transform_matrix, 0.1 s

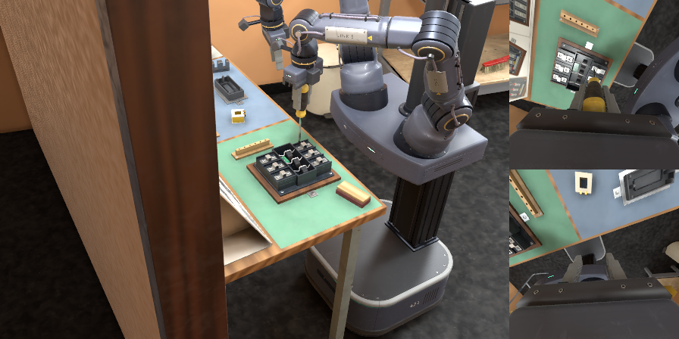R 342 -244 1047, -12 4 -99, -25 -97 0, 45. L 418 18 1071, -1 0 -100, -95 -30 1, 29. Base. Camera 1146 1092 1915, -36 -67 -64, -88 48 0
right matrix: 0.960 -0.250 -0.125 0.342 -0.248 -0.968 0.035 -0.244 -0.129 -0.003 -0.992 1.047; gripper: 0.045
left matrix: 0.299 -0.954 -0.011 0.418 -0.954 -0.299 -0.001 0.018 -0.002 0.010 -1.000 1.071; gripper: 0.029
base: 0.000 0.000 0.000

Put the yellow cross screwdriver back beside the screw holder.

right matrix: 0.908 -0.379 -0.180 0.342 -0.371 -0.925 0.076 -0.224 -0.195 -0.002 -0.981 1.054
left matrix: 0.637 -0.771 -0.005 0.418 -0.771 -0.637 0.002 0.018 -0.004 0.003 -1.000 1.073; gripper: 0.000
